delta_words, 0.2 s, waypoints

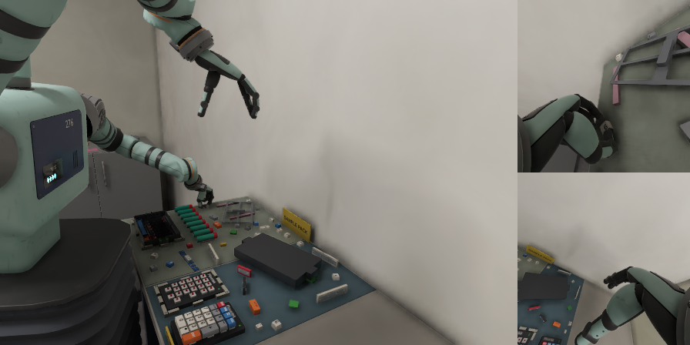R -59 72 614, 0 100 0, 99 0 12, 81, tips 13 -10 103, 18 89 104, 3 90 105. L -194 496 1111, 0 100 0, -44 0 -90, 5, tips 15 -26 90, 16 -51 92, 5 -37 59. Base. Camera 1297, 1 30 95, 100 -2 0

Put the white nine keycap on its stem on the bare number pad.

R right 0 tipaway 0 L down 1 away 1 tipaway 0 close 5t500497499i500504499m500500497
